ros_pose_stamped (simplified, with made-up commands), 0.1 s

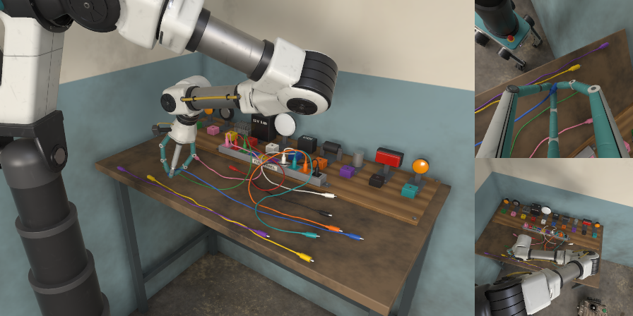R 357 -171 55, 14 34 -93, 98 9 18, 9, tips 0 -10 199, 12 7 199, -8 4 198. Base. Camera -589 -516 608, 88 13 -46, 14 -99 -1
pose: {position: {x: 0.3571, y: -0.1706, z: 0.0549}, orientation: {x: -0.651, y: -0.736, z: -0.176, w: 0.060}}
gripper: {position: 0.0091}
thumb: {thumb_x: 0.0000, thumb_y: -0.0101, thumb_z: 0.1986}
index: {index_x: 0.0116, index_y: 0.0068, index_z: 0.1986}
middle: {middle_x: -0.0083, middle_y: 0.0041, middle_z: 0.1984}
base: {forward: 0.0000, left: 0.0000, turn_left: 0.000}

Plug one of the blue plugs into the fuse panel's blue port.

pose: {position: {x: 0.3594, y: -0.1747, z: 0.0666}, orientation: {x: -0.655, y: -0.734, z: -0.167, w: 0.058}}
gripper: {position: 0.0000}
thumb: {thumb_x: 0.0000, thumb_y: -0.0011, thumb_z: 0.1956}
index: {index_x: -0.0014, index_y: -0.0012, index_z: 0.1936}
middle: {middle_x: 0.0047, middle_y: -0.0029, middle_z: 0.1934}
base: {forward: 0.0000, left: 0.0001, turn_left: 0.000}
